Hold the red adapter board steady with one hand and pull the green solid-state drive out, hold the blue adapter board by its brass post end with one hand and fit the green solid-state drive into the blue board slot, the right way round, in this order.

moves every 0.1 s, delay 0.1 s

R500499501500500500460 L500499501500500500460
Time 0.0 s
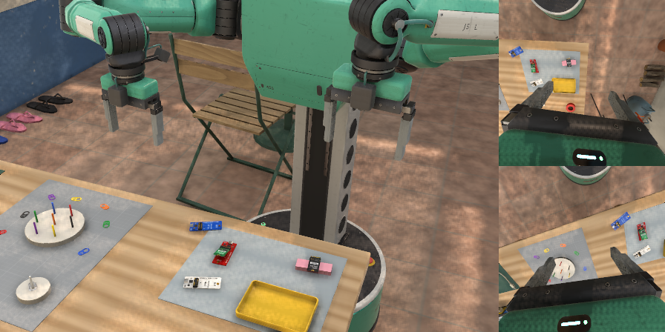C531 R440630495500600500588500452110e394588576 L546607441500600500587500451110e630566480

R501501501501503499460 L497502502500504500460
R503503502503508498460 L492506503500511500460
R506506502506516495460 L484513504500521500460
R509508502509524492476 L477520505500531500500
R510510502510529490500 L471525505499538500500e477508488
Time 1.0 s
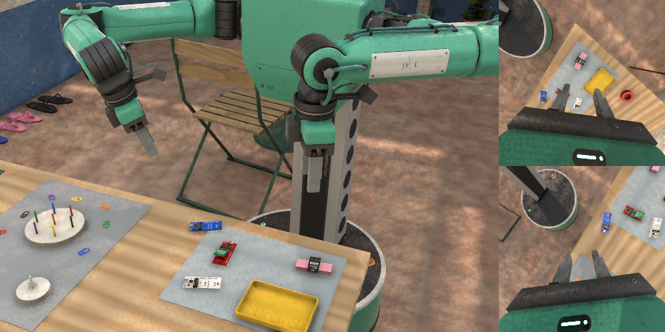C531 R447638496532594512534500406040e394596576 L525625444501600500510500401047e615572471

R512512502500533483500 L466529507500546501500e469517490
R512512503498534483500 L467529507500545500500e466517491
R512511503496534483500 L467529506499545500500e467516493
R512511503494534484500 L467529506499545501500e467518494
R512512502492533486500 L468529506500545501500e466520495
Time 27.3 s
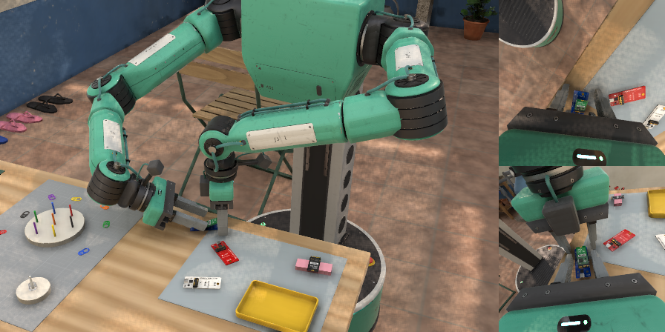C531 R474672480587548510508505400036e408639566 L484678481500600501505501400050e572597465

R459478499498501501500e490481502 L502471501
R457478499497501502500e490481503 L505461500
R462480500497501502500 L512457500
R468483500498501501500 L519459499e520478500
R477487500499501501500 L521465499
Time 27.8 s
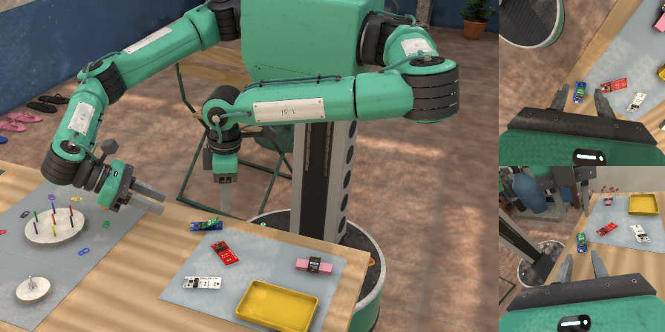C531 R454662478586550506507501400036e403630568 L486662481500600501506501400050e577589465

R485491500 L520472500
R493496501 L515482500
R498498500 L510488500
L505493500
L502497501
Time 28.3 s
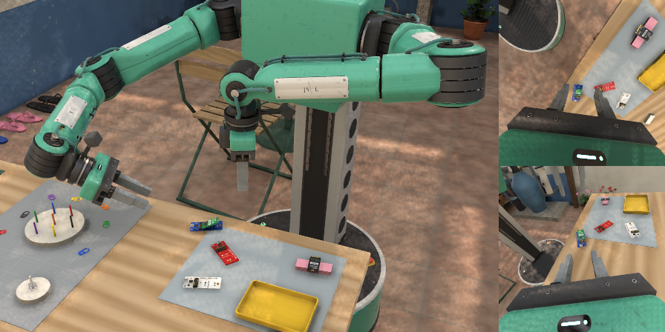C531 R447658478586551505506500400036e402627569 L495649480500600501505501400050e586582466

hold
hold
hold
hold
hold
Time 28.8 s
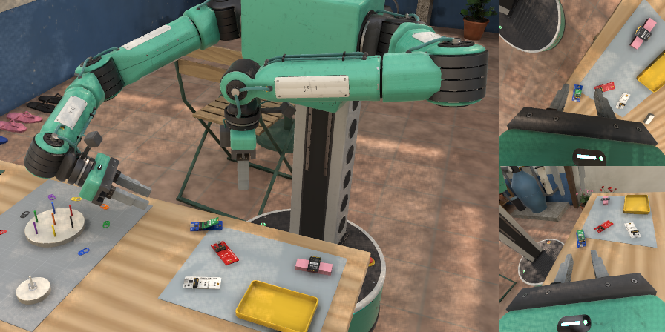C531 R447658478586551505506500400036e402627569 L495649480500600501505501400050e587582466

hold
hold
hold
hold
hold
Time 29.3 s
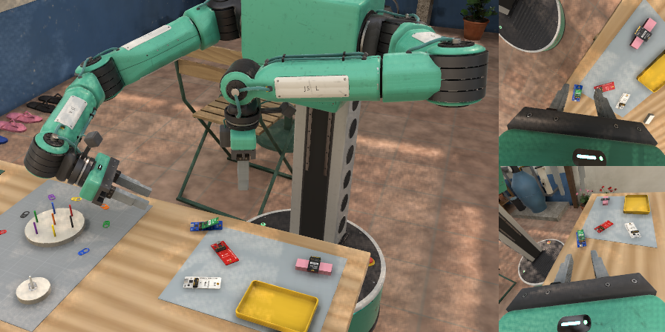C531 R447658478586551505506500400036e402627569 L495649480500600501505501400050e587582466

done
